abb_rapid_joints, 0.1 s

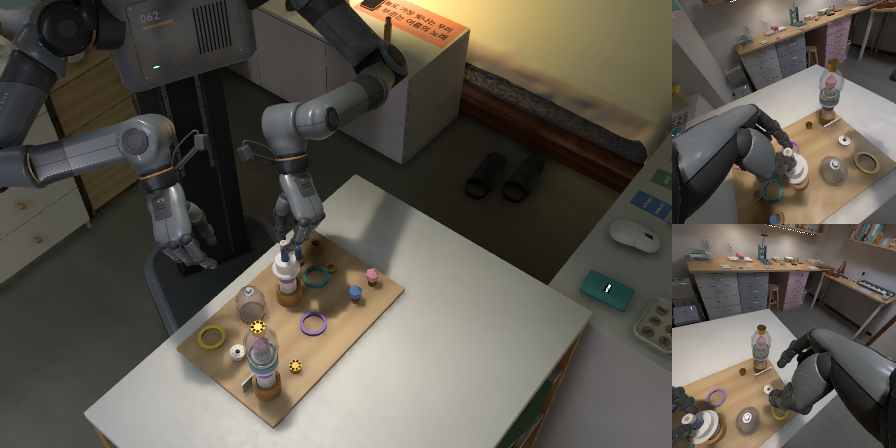R joints 27 54 -36 134 29 -87 100, 537 -133 261, 15 39 -91, 88 -48 -7, 21, tips 17 21 124, 26 72 125, 6 44 75, -13 40 67. L joints 31 37 -33 115 -151 83 -104, 519 17 185, 2 -38 -92, -96 -28 10, 0, tips 16 -35 123, 25 -59 124, 6 -45 63, -13 -42 57. Torso joints 700. Camera 1371 -289 1279, -59 28 -76, 45 89 -1
T_ROB_R: MoveAbsJ [27.4,54.4,-36.1,134.0,28.6,-87.1,100.1], vmax, fine, tool0;
T_ROB_R: g_MoveTo 20.7;
T_ROB_R: Set_thumb [16.9,20.8,123.5];
T_ROB_R: Set_index [25.8,72.0,125.1];
T_ROB_R: Set_middle [5.6,43.9,74.7];
T_ROB_R: Set_ring [-13.1,40.1,66.7];
T_ROB_L: MoveAbsJ [31.5,37.1,-33.1,114.8,-151.0,83.4,-103.9], vmax, fine, tool0;
T_ROB_L: g_MoveTo 0.1;
T_ROB_L: Set_thumb [16.0,-35.5,123.0];
T_ROB_L: Set_index [24.6,-59.1,124.4];
T_ROB_L: Set_middle [5.6,-45.0,63.1];
T_ROB_L: Set_ring [-13.5,-41.9,56.9];
Set_torso [700.2];

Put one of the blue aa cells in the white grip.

T_ROB_R: Set_thumb [17.0,20.9,123.6];
T_ROB_R: Set_index [25.6,72.2,125.1];
T_ROB_R: Set_middle [5.6,44.4,74.5];
T_ROB_R: Set_ring [-13.1,40.1,67.2];
T_ROB_L: MoveAbsJ [30.9,37.3,-33.5,114.8,-151.3,82.6,-103.8], vmax, fine, tool0;
T_ROB_L: g_MoveTo 0.2;
T_ROB_L: Set_thumb [19.5,-47.3,119.1];
T_ROB_L: Set_index [23.6,-47.4,120.5];
T_ROB_L: Set_middle [5.6,-45.0,63.0];
T_ROB_L: Set_ring [-13.2,-41.2,57.6];
